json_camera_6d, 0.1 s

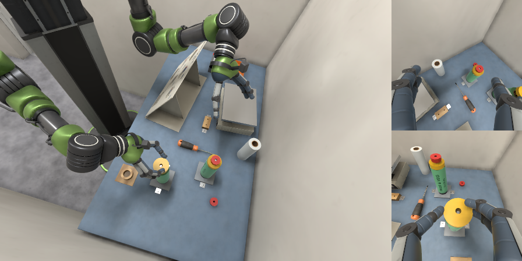R -119 114 601, 64 52 57, -15 81 -57, 42, tips 0 -31 145, 12 23 145, -12 34 147. L 123 -86 578, 32 85 42, -80 48 -36, 126, tips 0 75 145, 12 -74 147, -12 -74 147. Base. Camera 815, 13 -45 -88
{"right": {"position": [-0.119, 0.114, 0.601], "rotation": [0.755, -0.284, -0.591, -0.147, 0.805, -0.575], "gripper": 0.042, "thumb": [0.000, -0.031, 0.145], "index": [0.012, 0.023, 0.145], "middle": [-0.012, 0.034, 0.147]}, "left": {"position": [0.123, -0.086, 0.578], "rotation": [0.509, 0.220, -0.832, -0.798, 0.482, -0.361], "gripper": 0.126, "thumb": [0.000, 0.075, 0.145], "index": [0.012, -0.074, 0.147], "middle": [-0.012, -0.074, 0.147]}, "base": [0.000, 0.000, 0.000]}

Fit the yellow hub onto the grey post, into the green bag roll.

{"right": {"position": [-0.121, 0.121, 0.616], "rotation": [0.755, -0.284, -0.591, -0.147, 0.805, -0.575], "gripper": 0.027, "thumb": [0.000, -0.023, 0.143], "index": [0.012, 0.023, 0.145], "middle": [-0.012, 0.022, 0.145]}, "left": {"position": [0.123, -0.086, 0.578], "rotation": [0.509, 0.219, -0.833, -0.798, 0.483, -0.361], "gripper": 0.126, "thumb": [0.000, 0.075, 0.145], "index": [0.012, -0.074, 0.147], "middle": [-0.012, -0.074, 0.147]}, "base": [0.000, 0.000, 0.000]}
